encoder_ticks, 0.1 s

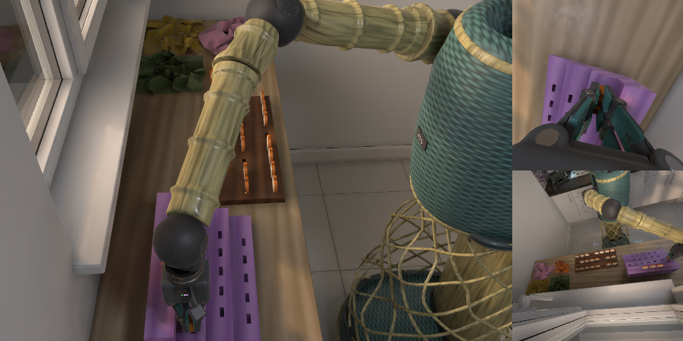R joints 111 -14 58 68 -55 -68 160, 735 338 135, 0 -1 -100, 100 -3 0, 7. Torso joints 664. Camera 669 877 1026, -7 -72 -69, -100 9 1
3314,1891,2711,2822,1427,1279,3869,7,664

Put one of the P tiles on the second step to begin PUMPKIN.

3311,1890,2708,2821,1427,1284,3869,0,664
